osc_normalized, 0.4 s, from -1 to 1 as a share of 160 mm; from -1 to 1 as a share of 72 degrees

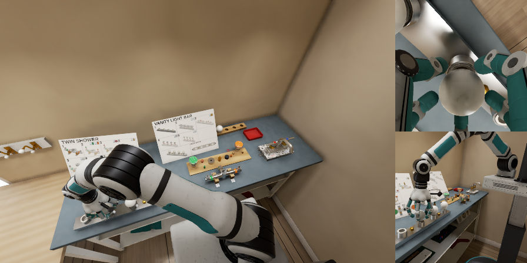R 392 527 94, 0 -1 -100, 10 99 0, 59, tips 0 -38 147, 36 -12 146, 23 30 147, -22 30 146, -35 -11 146. Base. Camera 18 166 910, 66 -21 -72, -30 -95 0

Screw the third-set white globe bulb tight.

[0.001, -0.002, -0.003, 0.000, 0.003, 0.641, 0.25, 0.000, 0.000, 0.000, 0.000, 0.000, 0.000, 0.000, 0.000, 0.000, 0.000, 0.000, 0.000, 0.000, 0.000, 0.000, 0.000, 0.000, 0.000]
